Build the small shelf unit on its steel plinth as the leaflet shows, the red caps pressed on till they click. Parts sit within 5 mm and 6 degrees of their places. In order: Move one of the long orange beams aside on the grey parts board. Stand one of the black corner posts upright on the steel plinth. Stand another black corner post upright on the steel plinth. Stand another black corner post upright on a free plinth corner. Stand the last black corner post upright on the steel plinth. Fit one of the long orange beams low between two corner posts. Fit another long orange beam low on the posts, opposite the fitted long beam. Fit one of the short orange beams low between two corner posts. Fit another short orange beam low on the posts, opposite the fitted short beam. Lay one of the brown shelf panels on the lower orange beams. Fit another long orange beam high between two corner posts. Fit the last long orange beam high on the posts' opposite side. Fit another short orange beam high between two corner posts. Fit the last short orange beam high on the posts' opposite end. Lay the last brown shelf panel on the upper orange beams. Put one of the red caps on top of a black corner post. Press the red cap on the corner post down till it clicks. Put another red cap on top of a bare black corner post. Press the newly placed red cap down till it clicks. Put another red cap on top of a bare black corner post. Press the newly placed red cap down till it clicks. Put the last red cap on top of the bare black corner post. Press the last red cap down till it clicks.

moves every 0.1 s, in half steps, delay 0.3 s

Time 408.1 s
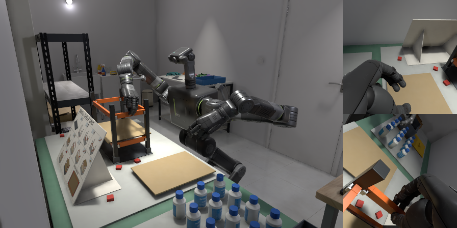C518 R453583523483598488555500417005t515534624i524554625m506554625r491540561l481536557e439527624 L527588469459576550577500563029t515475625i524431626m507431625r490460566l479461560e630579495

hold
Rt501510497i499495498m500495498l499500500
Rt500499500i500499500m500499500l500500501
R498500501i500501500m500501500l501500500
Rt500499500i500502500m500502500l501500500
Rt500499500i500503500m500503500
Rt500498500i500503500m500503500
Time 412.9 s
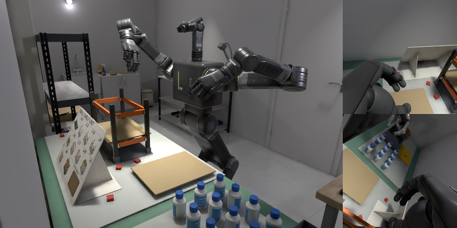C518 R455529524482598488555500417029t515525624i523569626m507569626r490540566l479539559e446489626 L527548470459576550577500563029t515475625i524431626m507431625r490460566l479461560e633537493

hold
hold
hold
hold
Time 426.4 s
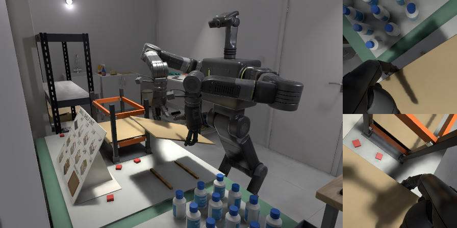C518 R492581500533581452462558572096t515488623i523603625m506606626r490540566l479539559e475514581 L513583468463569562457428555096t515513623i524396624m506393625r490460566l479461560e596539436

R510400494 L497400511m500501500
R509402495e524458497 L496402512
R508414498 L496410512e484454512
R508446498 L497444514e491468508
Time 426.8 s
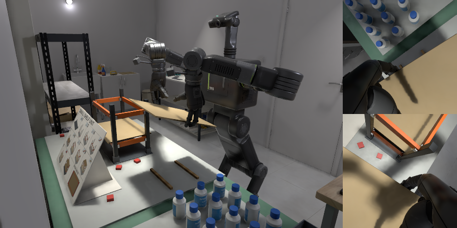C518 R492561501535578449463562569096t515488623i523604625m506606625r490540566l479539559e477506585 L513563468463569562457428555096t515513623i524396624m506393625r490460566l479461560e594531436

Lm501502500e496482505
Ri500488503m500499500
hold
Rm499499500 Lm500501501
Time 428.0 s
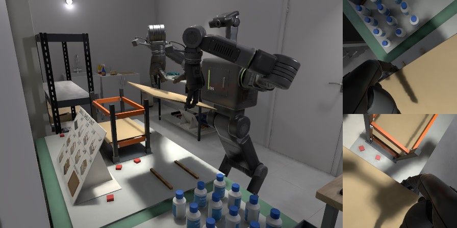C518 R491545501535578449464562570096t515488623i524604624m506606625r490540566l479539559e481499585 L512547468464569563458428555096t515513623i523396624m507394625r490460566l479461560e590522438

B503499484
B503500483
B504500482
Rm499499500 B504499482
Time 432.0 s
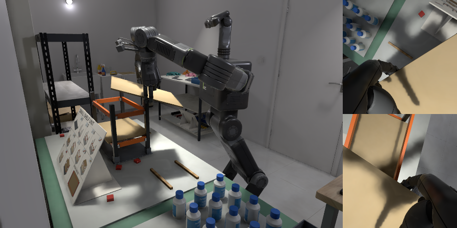C518 R466545531516578440488562578096t515488623i524604624m506606625r490540566l479539559e484499614 L475547493487569571478428566096t515513623i524396624m507394626r490460566l479461560e539522439

Lm500501500 B503500485
B503499484
Lm500501501 B503499483
B503500483
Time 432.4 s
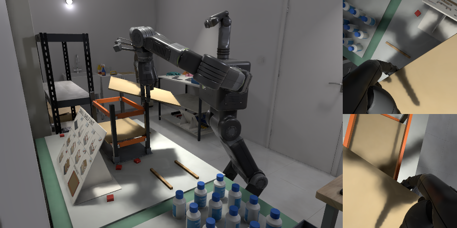C518 R464545534514578440491562578096t515488623i524605624m506606625r490540566l479539559e485499616 L472547496489569572480428566096t515513623i523396624m506394625r490460566l479461560e535522440

B503500482
B504499482
B504499483
B503500484
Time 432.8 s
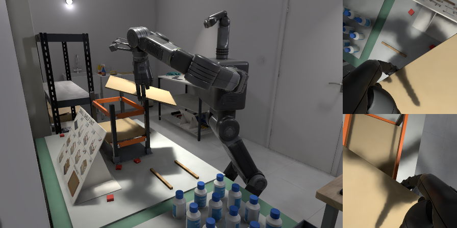C518 R462545538512578439494562578096t515488623i524605624m506606625r490540566l479539559e486499620 L468547500492569572483428567096t515513623i523396624m506394625r490460566l479461560e528522441

Ri499487503 B503500485
B503500487
B502500489
B501500491
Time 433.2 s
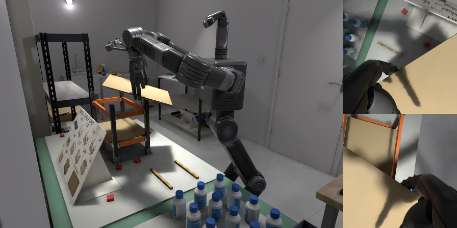C518 R459545543509578439498562579096t515488623i524605624m506606625r490540566l479539559e488499624 L464547505495569572486428568096t515513623i523396624m506394625r490460566l479461560e520522444

B501500494
B501500497
hold
B501499498
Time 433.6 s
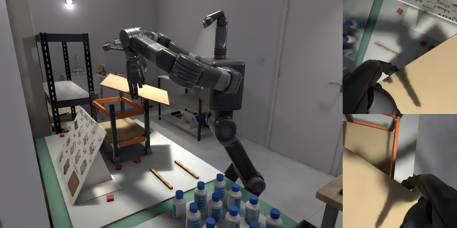C518 R458545547506578438501562579096t515488623i524604624m506606625r490540566l479539559e489499627 L461547509498569572489428568096t515513623i523396624m506394625r490460566l479461560e516522445

B501499496
B501500493
Lm500501500 B502500490
Rm499499501 B502500488
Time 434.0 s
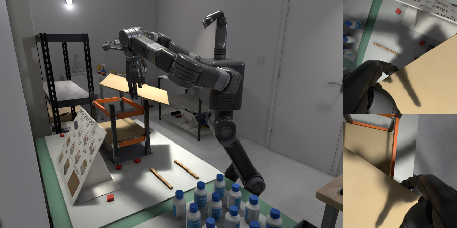C518 R458545548506578438502562579096t515488623i524604624m506606625r490540566l479539559e489499627 L460547509499569572489428568096t515513623i523396624m506394625r490460566l479461560e514522445

B503500486
B503500485
B503499483
Rm500498500 B503499483
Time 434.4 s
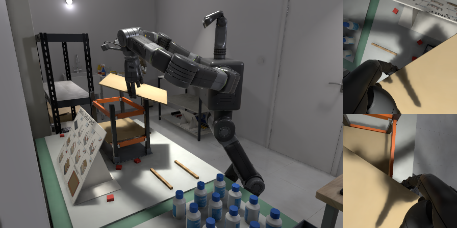C518 R456545551504578438504562579096t515488623i523604624m506607625r490540566l479539559e490499629 L458547512500569572491428569096t515513623i523396624m506394625r490460566l479461560e511522447

B504499482
B504500482
B503500482
B503500483
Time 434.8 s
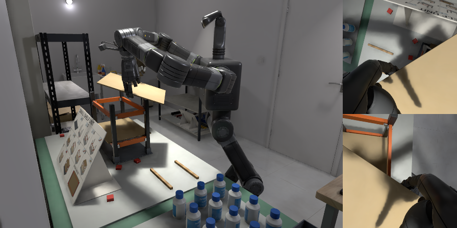C518 R455545555502579438507562578096t515488623i523604624m506607626r490540566l479539559e492499633 L455547516503569572494428569096t515513623i523396624m506393625r490460566l479461560e504522450

B503499485
Lm500501501 B503500486
B502500488
Rm501499499 B502500490
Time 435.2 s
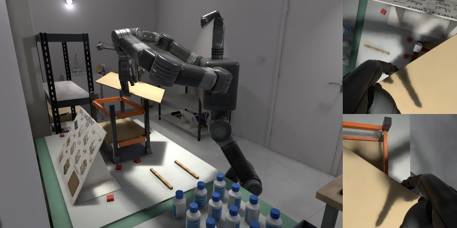C518 R453545562498578438511562578096t515488623i523604624m506606626r490540566l479539559e494499636 L451547523508569572498428569096t515513623i523396624m506394625r490460566l479461560e497522453

Lm500502500 B502499493
B501500495
Rm500499500 Li500512503
B500500498
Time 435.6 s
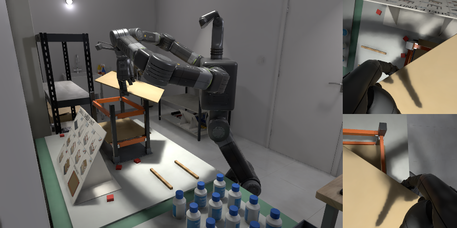C518 R452545566496578438514562577096t515488623i523604624m506606626r490540566l479539559e496499639 L449547527510569572500428569096t515513623i523396624m506393626r490460566l479461560e492522455

B501500497
Rm499499501 B501500495
B502500492
Ri500487503 Li499513503 B502499489
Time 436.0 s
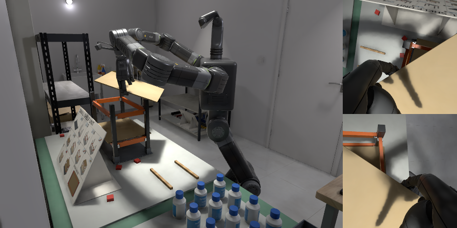C518 R452545567495578438515562577096t515488623i523604624m507606625r490540566l479539559e496499640 L448547528511569572501428569096t515513623i524396624m507394625r490460566l479461560e491522456

B503499487
B503500486
B503500485
B503500483
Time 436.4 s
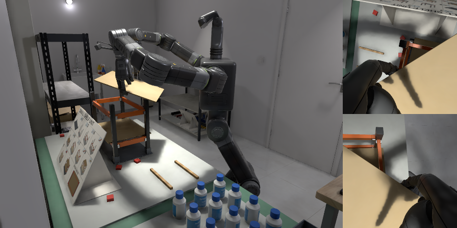C518 R452545569494578438516562577096t515488623i523604624m506606625r490540566l479539559e497499641 L447547531512569571503428569096t515513623i524396624m507394625r490460566l479461560e488522458

Lm499501500 B503499482
B504499482
Ri499488503 B504499482
B503500483
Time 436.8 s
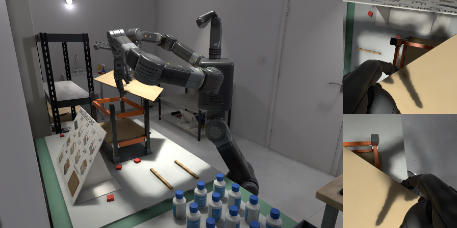C518 R451545575491578439520562576096t515488623i524604625m506606625r490540566l479539559e500499644 L444547536515569571505428569096t515513623i524396624m507394625r490460566l479461560e482522461

Rm500499500 B503500484
B503500485
B503500487
B502500489
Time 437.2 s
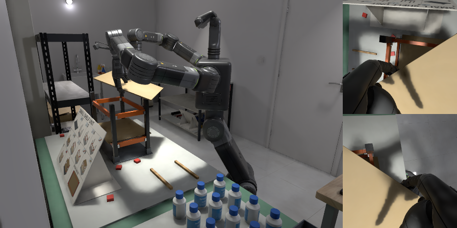C518 R450545581488578439524562575096t515488623i524604624m506606625r490540566l479539559e502499648 L441547543519569570509428569096t515513623i524396624m506394625r490460566l479461560e476522466

B502499491
Lm500501500 B501499493
hold
B500500498
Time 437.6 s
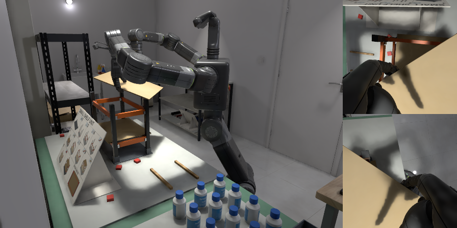C518 R450545585486578440527562574096t515488623i524604624m506607625r490540566l479539559e505499650 L440547547522569569512428568096t515513623i524396624m506394625r490460566l479461560e471522469

B501500496
B502500492
B503500489
B503500486
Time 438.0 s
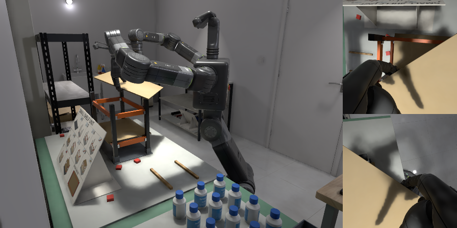C518 R450545587485578440528562574096t515488623i524604624m506607625r490540566l479539559e506499651 L439547549523569569513428568096t515513623i524396624m506394625r490460566l479461560e470522471

B503500485
B502500486
B502500490
hold
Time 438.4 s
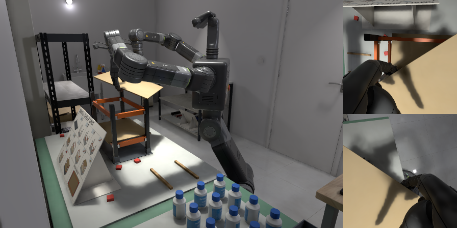C518 R449545590483578440530562573096t515488623i524604624m506607625r490540566l479539559e507499652 L438547553525569568515428568096t515513623i524396624m506394625r490460566l479461560e466522474

R504496491m499499501
hold
hold
hold
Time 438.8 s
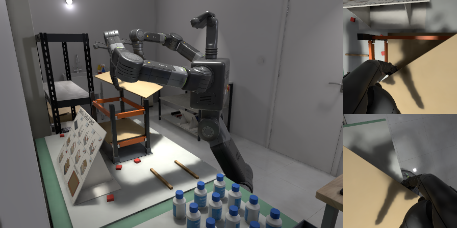C518 R450545594482578441532562572096t515488623i524605624m506607625r490540566l479539559e509499654 L437547557527569567517428567096t515513623i524396624m506394625r490460566l479461560e463522477

Rm500498500
hold
hold
hold
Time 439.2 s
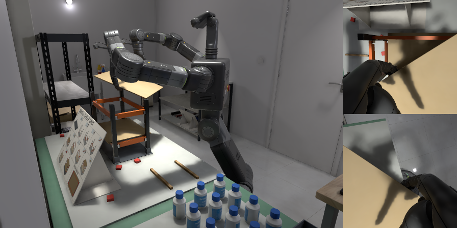C518 R450545593482578441532562572096t515488623i524604624m506607626r490540566l479539559e509499654 L437547556527569567517428567096t515513623i524396624m506394625r490460566l479461560e463522477

R500478484497504502500 L499476505502508499500e501484509
R497462476496512500500 L487460501502514499500e500468519
R498462469493520500500m500498499 L474458499501522497500e499460526
R498476466493524500500 L468470501499528498500e496464533
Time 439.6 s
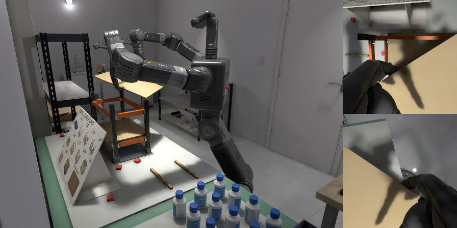C518 R450545593482578441532562572096t515488623i524604624m506606626r490540566l479539559e509499654 L437547557527569567517428567096t515513623i524396624m506394625r490460566l479461560e463522477

R495486465493528500500 L466478502499530498500e495468538
R495488465493528500500 L467484503497532499500e494470541
R496492463491528501500m500499501 L468488505496532498500e495472545
R498494462491528501500 L471490506498532497500e494474548
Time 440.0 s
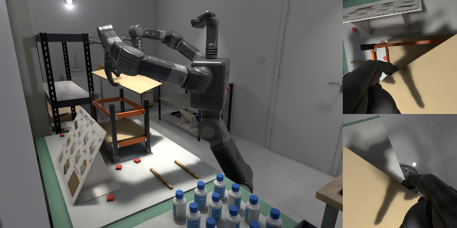C518 R449539589475578442541563566096t515488623i524605624m506606625r490540566l479539559e509496650 L432541554536569562524429566096t515513623i524396624m506394625r490460566l479461560e463515481

R497500460493530500500m500499501 L471494506498530497500e495478550
R494500459493530500500 L473496505499532498500e497480549
R491502459494528501500 L473500505497532499500e495484554
R490504460492528502500 L474502507497530499500e495488557
